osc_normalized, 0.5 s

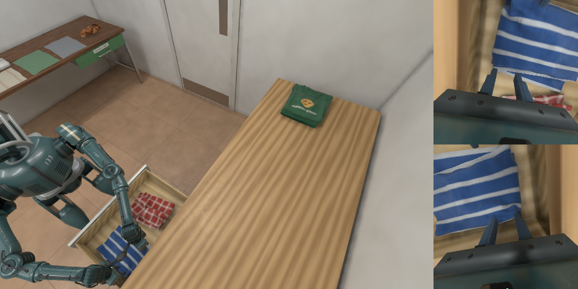R 613 -121 750, 2 14 -99, 100 0 3, 36. L 618 19 751, 4 -15 -99, -100 -1 -4, 37. Base. Camera 1070 137 1902, -35 46 -82, 82 56 -4

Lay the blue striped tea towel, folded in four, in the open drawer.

[-0.015, -0.006, 0.192, 0.000, 0.000, 0.000, 0.29, -0.017, 0.008, 0.193, 0.000, 0.000, 0.000, 0.28, 0.000, 0.000, 0.000]
